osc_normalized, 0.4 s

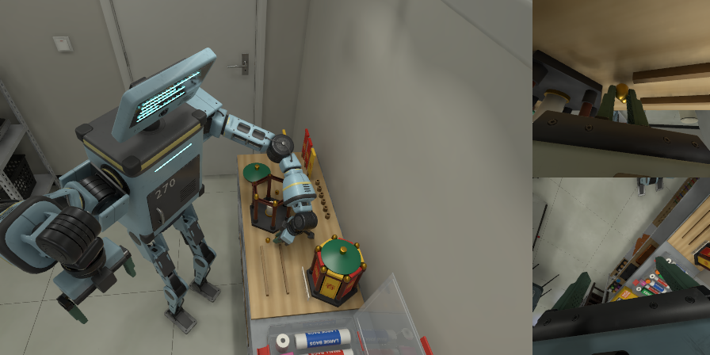R 379 -453 592, 0 0 -100, 0 100 0, 110. L 426 196 45, -49 -10 -87, 20 -98 0, 20. Base. Camera 801 -552 1273, -36 60 -72, 83 55 4

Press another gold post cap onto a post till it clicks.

[0.000, 0.000, 0.000, 0.000, 0.000, 0.000, -1.00, 0.032, 0.172, 0.494, -0.005, 0.003, 0.323, 0.99, 0.000, 0.000, 0.000]
